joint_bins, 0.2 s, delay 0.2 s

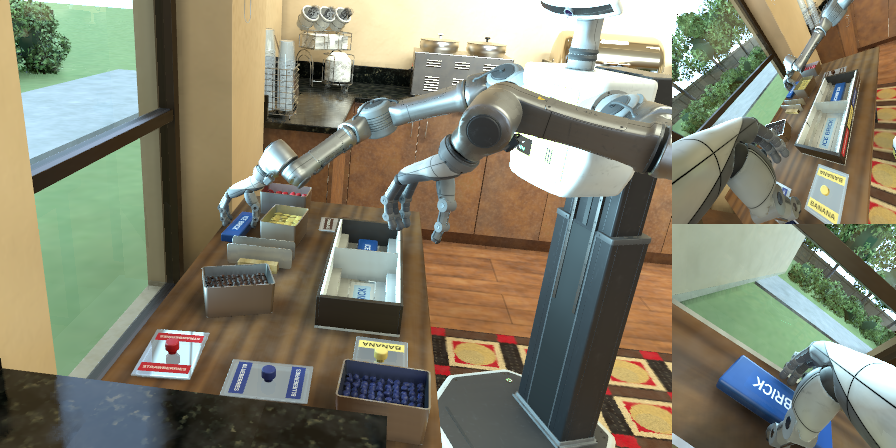R joints 56 46 -73 67 39 -53 76, 805 -371 29, -1 0 -100, 91 -41 -1, 64, tips 12 11 134, 25 93 136, 7 90 135, -11 90 131. L joints 46 86 -34 113 109 -64 -23, 577 363 303, 0 0 -100, -50 86 0, 57, tips 13 -14 134, 25 -87 136, 7 -87 135, -11 -88 131. Torso joints 721. Base. Camera 971 1209 660, -26 -89 -37, -97 25 7

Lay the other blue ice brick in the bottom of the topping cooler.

128 128 128 128 128 128 128 124 128 130 128 128 125 128 128 125 128 128 125 128 128 128 128 128 128 128 128 140 128 128 128 128 128 128 128 128 128 128 128 128 128 128 128 128
